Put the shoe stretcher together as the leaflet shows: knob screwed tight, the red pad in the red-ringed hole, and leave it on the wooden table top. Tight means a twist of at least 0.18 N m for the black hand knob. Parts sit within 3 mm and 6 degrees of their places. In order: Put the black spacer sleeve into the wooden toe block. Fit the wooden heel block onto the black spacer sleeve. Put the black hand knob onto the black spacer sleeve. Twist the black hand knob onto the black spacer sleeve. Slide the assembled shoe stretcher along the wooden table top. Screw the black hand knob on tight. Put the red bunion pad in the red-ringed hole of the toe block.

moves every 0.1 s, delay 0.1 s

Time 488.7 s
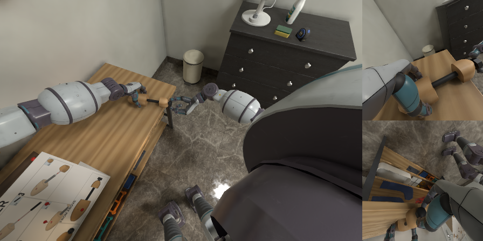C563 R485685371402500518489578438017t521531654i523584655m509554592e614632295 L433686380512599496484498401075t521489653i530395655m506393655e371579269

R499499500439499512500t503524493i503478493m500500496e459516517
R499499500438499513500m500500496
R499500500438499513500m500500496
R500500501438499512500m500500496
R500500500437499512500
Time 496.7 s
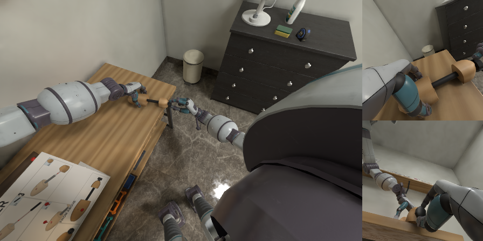C563 R484684371401500515504403526015t521533653i523583654m508555579e585649285 L433685380512599496483498401075t520489653i530395655m506393655e371578269

R501501499441502511500
R501501498442502510500
R500501497450501508500
R500500498462501506500t503517496i502485496
R501500499479501503500t501506499i500495499
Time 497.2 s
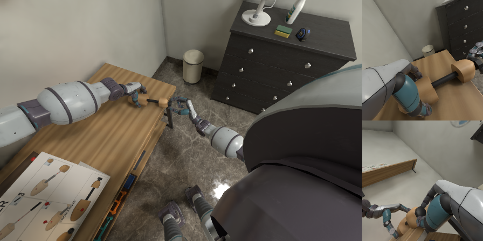C563 R484685371401498516516466593015t521533653i523583654m508555579e598649264 L433685380512599496483498401075t521489653i530395655m506393655e371579269

Rt500499500i500501500
R500500499498500500500 Lt505460493
Rt501500500
Rt501500500i500500499
R500500500t501497500i500502500
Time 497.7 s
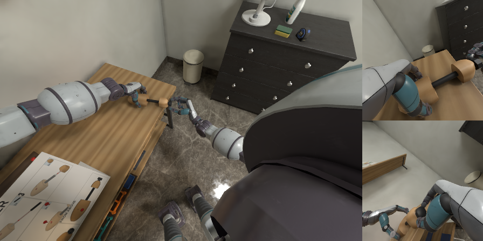C563 R484684370401499517517479596019t521531653i523585655m508555579e601648261 L433685380512599496483498401075t521489653i530395655m506393655e371579269

Rt501492500i499507500m500499504
Ri499508500m500498508
Rm500499510
Rt500499500i500501500m500500508
Ri500499500m500501506
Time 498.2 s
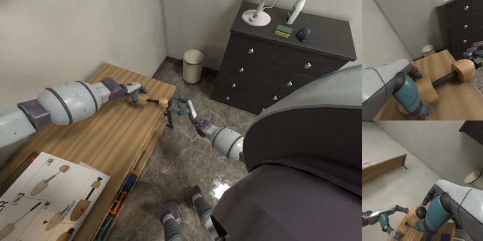C563 R484684370401499517517479596029t522524653i522594654m508554588e601648261 L433686380512599496483498401075t522489653i530395655m506393655e371579269

R500500500503500499500
R501500500516500497500
R502500500532501494500m500500501
R502500500547500492500m500500501
R502500500556500490500
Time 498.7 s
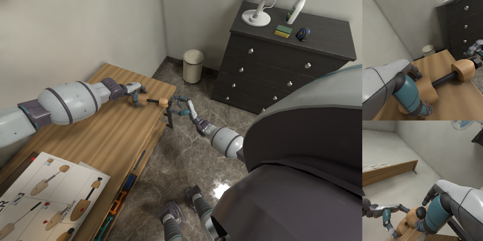C563 R485684370402500518516451586029t522524653i522593654m508554592e598649263 L433686380512599496483498401075t522489653i530395655m506393655e371579269

R502499500561499489500
R501499500561499489500
R500499501562499489500
R500500500562498489500
R500499501562498488500
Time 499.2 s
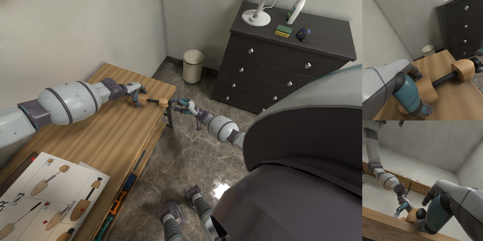C563 R485684370402499519500400497029t522524653i522593654m508554593e585650284 L433686380512599496483498401075t523489654i530395655m506393655e371579269

R500499501561498488500 Lt502460493
R500499501561499488500
R500499501562499487500
R501499501562499487500
R501499500562499487500e537483502
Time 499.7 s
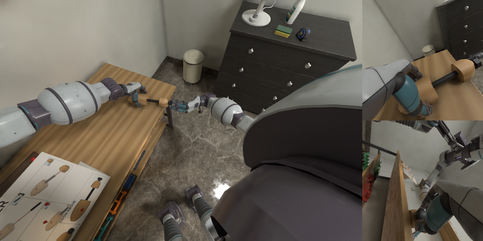C563 R485684370402499519484457411029t522524653i522593654m508554593e589642300 L433686380512599496483498401075t522489653i530395655m506393655e371579269

R501500500562499487500
R500499500562500487500
R499499500562500487500
R499500500560501488500
R499499501553501489500e530490479
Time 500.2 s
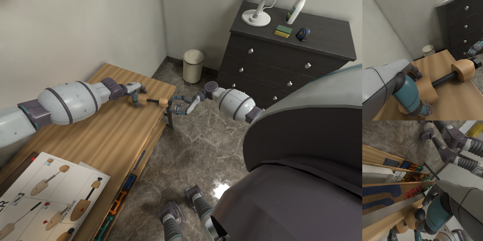C563 R485685370401499517486561422029t522524653i522593654m508554593e608634297 L433686380512599496483498401075t522489653i530395655m506393655e371579269

R500499500543501491500
R500498500526501495500
R500498500
hold
hold
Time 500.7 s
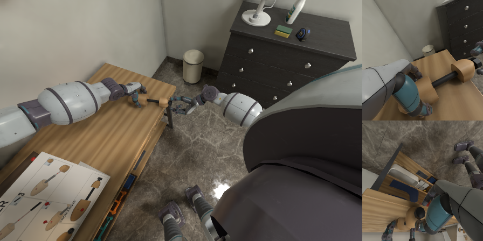C563 R485684370402499518492592462029t522524653i522593654m508554593e617631290 L433686380512599496484498401075t522489653i530395655m506393655e371579269

R499500501499500500500t500502500
R498500501497499500500t500505500i500496500 Lt501460493
R498501502496499500500t500508500i501493500
R499501502494499501500t500510500i501490501
R499501501484499503500t500510500i501490501
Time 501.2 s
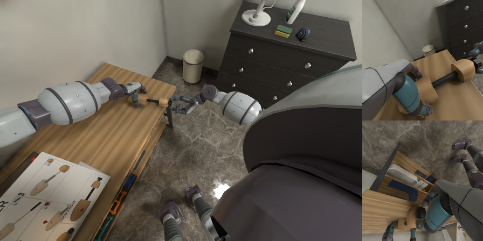C563 R484685371401500517493591458021t522530653i523588654m509554593e616631292 L433686380512599496484498401075t522489653i530395655m506393655e371579269

R500500501471500505500t500500499i499500500
R499500501456500508500t501508497i500494497m500500498
R499500501445499510500t503517495i502485495m500499496
R500499501439499511500t503522494i503481494e459514520
R500499501438499511500m500500496
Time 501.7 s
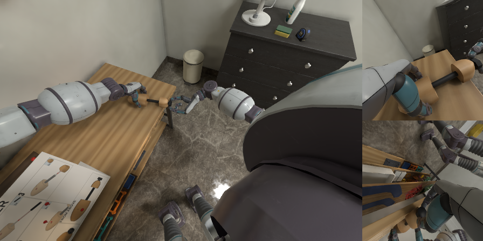C563 R484685371401500517485543411015t521533652i523583654m509554590e607634299 L433686380512599496484498401075t521489653i530395655m506393655e371579269

R500500500438499512500t503522494i503480494m500500496
R500500500438499512500m500500496
R500500500438499512500m500500496
R500500500438500512500
R500501500438500512500m500500496
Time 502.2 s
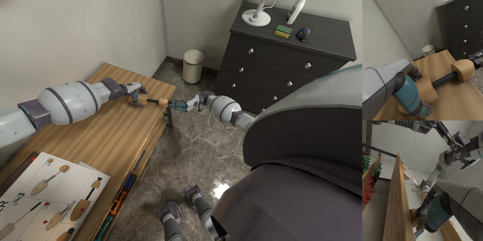C563 R484685371401501516487438423014t521533652i523583654m509554584e587641303 L433686380512599496483498401075t522489653i530395655m506393655e371579269

R500501499438500512500
R500500499438501512500m500501497
R501501499438501512500
R501501499438501512500
R501501500437501511500t504522494m500501499
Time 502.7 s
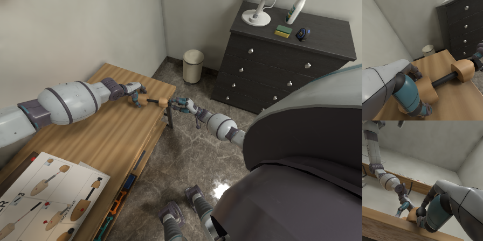C563 R484685371401500514503402519015t521533652i523583654m509555580e583649287 L433686380512599496484498401075t521489653i530395655m506393655e371579269

R501501499437502511500
R501501499439502511500
R501500498448502509500
R501500499460501506500t502516496i502485496
R501500499477501503500t501506499i501495499
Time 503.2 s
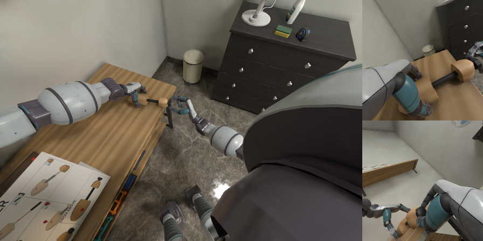C563 R484685371401498515515465592015t521533653i523583654m509556579e598649266 L433686380512599496484498401075t521489653i530395655m505393655e371579269

Rt500499500i500501500
hold
Rt500499500
Ri500501500
Rt500498500i499503500
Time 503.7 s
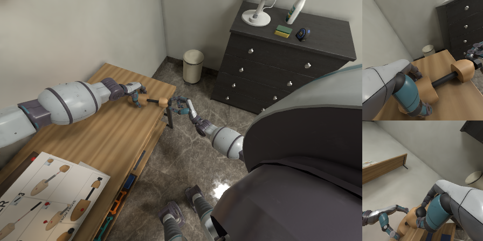C563 R484685371401499516516478596019t521531653i523585654m509556579e601648262 L433686380512599496484498401075t521489653i530395655m506393655e371579269

Rt500493500i499507500m500499504
Rt500492500m500500507
Rt500495500i499503500m500500507
R500500500502500500500m500500507
R501500500516500498500m500499506e490504504
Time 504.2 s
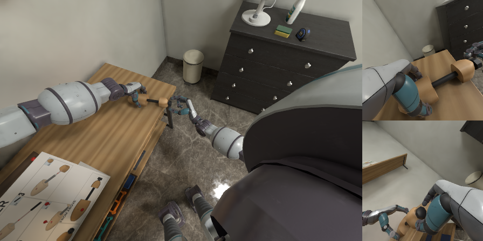C563 R484685371401499516516478596029t521524653i522592654m509555586e601648262 L433686380512599496484498401075t521489653i530395655m506393655e371579269

R502500500532500495500m500499505
R502500500547500492500m500500503
R502500501556500490500m500500502
R502500500561500489500
R502500500562499490500
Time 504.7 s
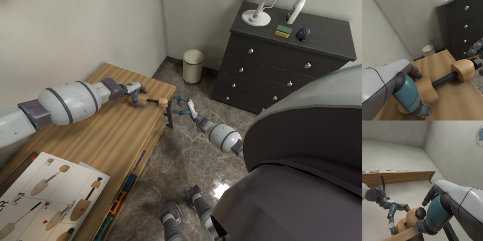C563 R485685371401500517510419558029t521524653i522592654m509554592e591651270 L433686380512599496484498401075t521489653i530395655m506393655e371579269

R501499500562499490500
R500499501562499489500
R500499501562499488500
R501499501562498488500
R501499501562498488500
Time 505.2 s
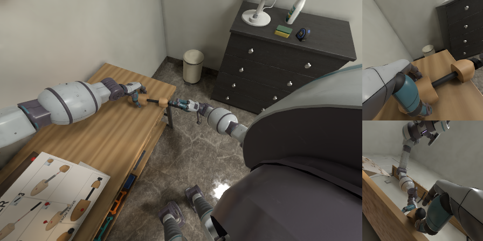C563 R485685371402499518493411455029t521524653i522592654m509554593e582647294 L433686380512599496484498401075t521489653i530395655m506393655e371579269

R500499501562499488500
R500500501561499488500
R501500500561499488500
R501500500562499487500e541484495
R501500500562500487500
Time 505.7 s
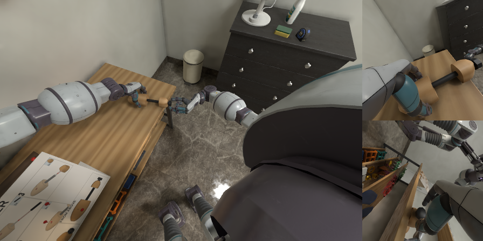C563 R485685371401499517483499401029t521524653i522592654m509554593e595639302 L433686380512599496484498401075t521489653i530395655m506393655e371579269

R500499501562500488500
R499499500561500489500
R499499500554501490500
R500499499543501492500e523493480
R500498500526501495500
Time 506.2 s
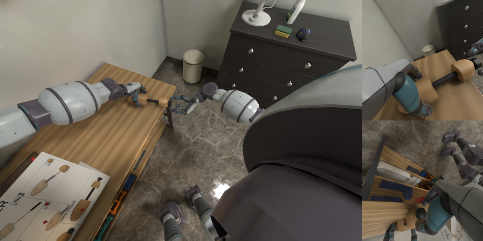C563 R485685371401499516491586449029t521524653i522592654m509554593e613633294 L433686380512599496484498401075t521489653i530395655m506393655e371579269

hold
hold
hold
Rt500503500i500498500
R499500499499501500500t500504500i500496500
R499501499498501500500t500504500
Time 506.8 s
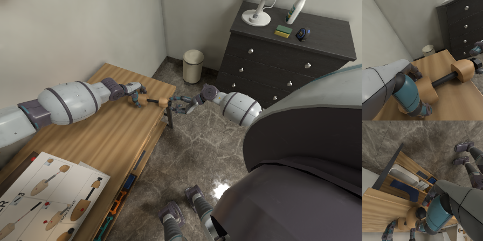C563 R485684371401499517493593463027t521525653i522591654m509554593e616632291 L433686380512599496484498401075t521489653i530395655m506393655e371579269

R499501499498500500500t500503500i500496500
R499500500498500500500t500503500i500496500
R499500500497500501500t500503500
R499500500488500502500t500503500i500496500
R500500500476500504500t500503500i500496500
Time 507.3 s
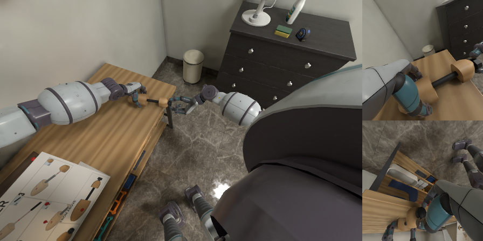C563 R484685371402499517492590458020t521530653i522586654m509554593e616632291 L433686380512599496484498401075t521489653i530395655m506393655e371579269

R500500501461500507500t500498500
R500501501450500509500t501506499i501495499
R499500501444499511500t503521495i503482495m500500497
R499499500443499511500t504535489i505470489m500499496e460515517
R499499501444499511500t505537487i506467487
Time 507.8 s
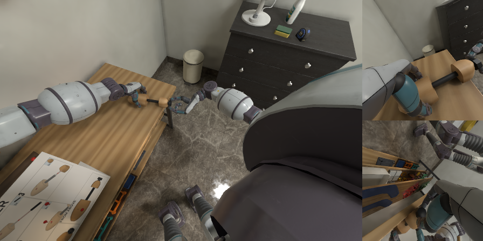C563 R484685371402500518483533407015t521532653i523582654m509554591e606635299 L433686380512599496483498401075t521489653i530395655m506393655e371579269

R500500500446499511500t505537487i506465486m500500496
R500500501453499510500m500500496
R499501500459499508500t508535487i499465485m500500496
R499501500463500507500t512535487m500500496
R500501500466500507500t514535487m500500496
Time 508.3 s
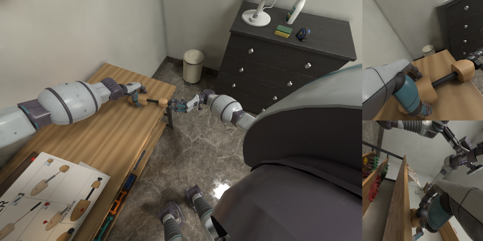C563 R484685370401501516486450414012t515534652i528581654m509554585e589641302 L433686380512599496483498401075t521489653i530395655m506393655e371579269

R500500500467501507500
R500500500469501506500i505466487m500501497
R500501499471500506500
R500501499474500506500
R500501499475500505500i506465486m500501498
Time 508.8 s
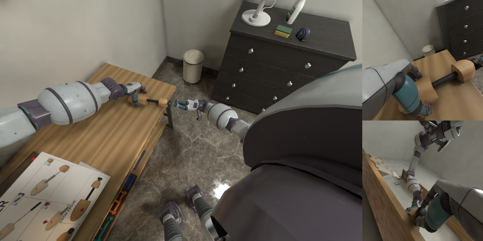C563 R484685371401500516493412453014t522533653i524582655m509555580e582645298 L433686380512599496484498401075t521489653i530395655m506393655e371579269

R500501499476500504500
R500501499476500505500
R500501499476501505500
R500501499476501505500
R500501500477501504500
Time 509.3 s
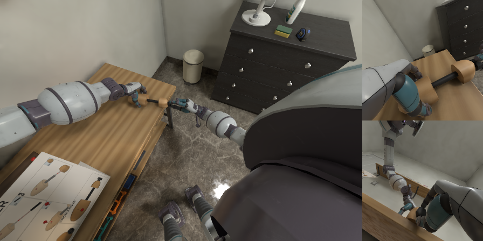C563 R484685371401499516500400494015t522533653i523582655m509555578e581649291 L433686380512599496483498401075t521489653i530395655m506393655e371579269

R500501500481500503500
R501501500486500502500
R500501499492501502500
R500501499496501501500
hold
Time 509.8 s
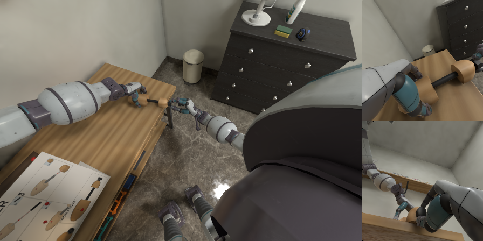C563 R484685371401499516504402519015t521534653i523582655m509555578e583650284 L433686380512599496483498401075t521489653i530395655m506393655e371579269

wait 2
Rt503519495i502481494
Rt499500500i500499500
Rt500499500i500501500
hold
Rt501499500
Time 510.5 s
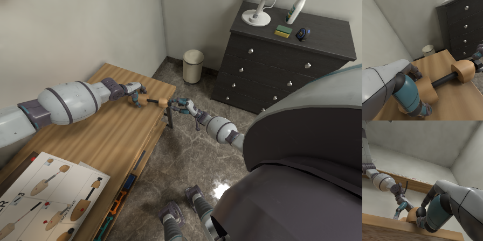C563 R484685370401499516504402519018t521532653i523585655m509555578e584650283 L433686380512599496483498401075t521489653i530395655m506393655e371579269

Ri500500499
Rt501495500i500503500m500500501
Rt501491500i499508500m500499507
Rt500494500i498508500m500498509
Ri499503500m500498509
Rm500500507
Ri500498500m500501505
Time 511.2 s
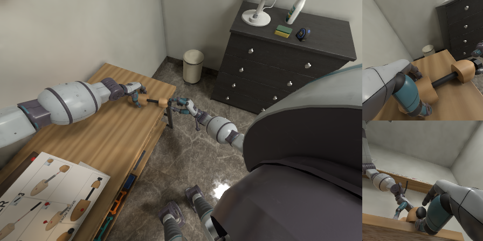C563 R484685370401499516504402520028t522524653i522593655m509553587e584650283 L433686380512599496483498401075t521489653i530395655m506393655e371579269

hold
Rm500501502
hold
hold
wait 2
R500500501510501498500
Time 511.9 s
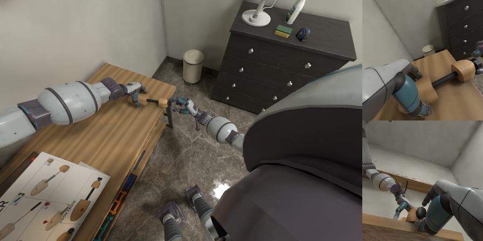C563 R484685371401499516504402519028t521524653i522592655m509555593e584650283 L433686380512599496483498401075t521489653i530395655m506393655e371579269

R499500501520501496500
R498499502530502494500
R498500501535501493500
R499500502533500493500
R499500501527500494500t500501500i500498500 Lt504460493
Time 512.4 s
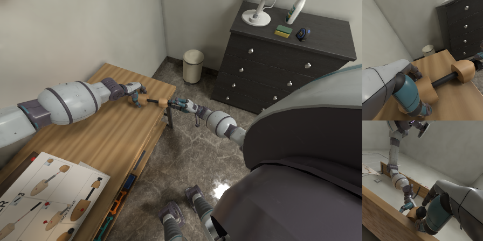C563 R483685371402499519496403476028t521524653i522592655m509555593e581649291 L433686380512599496483498401075t521489653i530395655m506393655e371579269

R500500500516500496500t500504500i501495500
hold
Rt500504500i501495500
R500500501500499500500t500503500i500495500
Rt500503500i500495500
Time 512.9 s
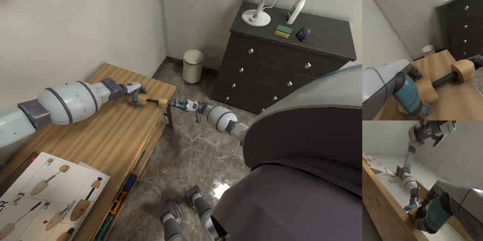C563 R483685371402500519492409458021t522528653i523586655m509555593e582647295 L433686380512599496483498401075t522489653i530395655m506393655e371579269

Rt500503500i499500500
Rt500503501i500501500
Rt500503501
Rt500504500
Rt501512497i502485497m500499498
Rt502526492i504471491m500499496
Rt504536486i507462485
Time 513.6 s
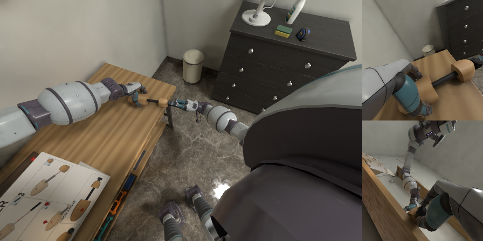C563 R483685371402500518492409458015t522533653i523584655m509554592e581647296 L433686380512599496483498401075t522489653i530395655m506393655e371579269

R500500499m500500496
R500500499499500500500t504537486i507463485m500500496
R501500499494500501500m500500496
R501501500488500503500m500500496
R501501500482500504500
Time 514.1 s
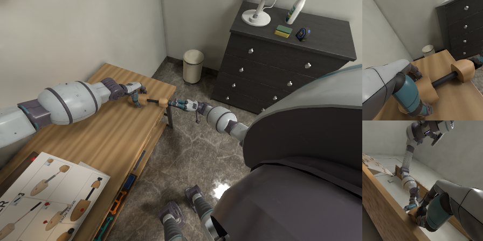C563 R483685371402500518493407463013t520534653i523582654m509554585e581647295 L433686380512599496483498401075t522489653i530395655m506393655e371579269

R500501500478500505500m500500496
R501501500475500505500e499508479
R501501500475501505500t510536486m500501497 Lt501460493
R501501500478501504500
R501501500483501504500
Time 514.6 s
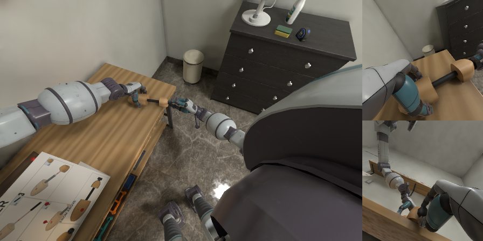C563 R483685371402500518500400501013t516535652i523583654m509555580e581650288 L433685380512599496484498401075t523489654i530395655m506393655e371579269

R501501500490501502500t512536487m500501499
R501502500495501501500
hold
hold
hold
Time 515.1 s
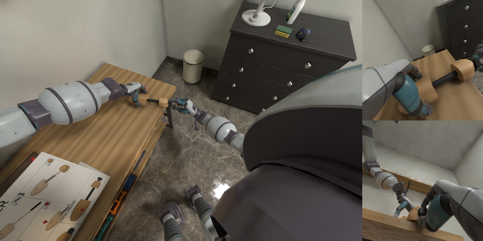C563 R483685371402499518503401513013t517535652i523582654m509556579e582651284 L433685380512599496484498401075t523489654i530395655m506393655e371579269

R500500500500500500500t512536486i506464486
hold
Lt500460492
Rt508537486i498464485
hold
R500500500t509537486i498464484
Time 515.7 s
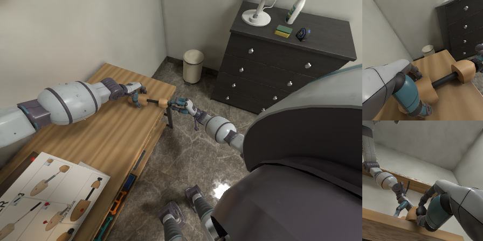C563 R482685371402499518504401513013t522535653i532581655m509556579e582651283 L433685380512599496483498401075t521489653i530395655m506393655e371579269

hold
hold
Rt512537486i504465486
Rt510530490i503470489
R502502501t503512497i503488497
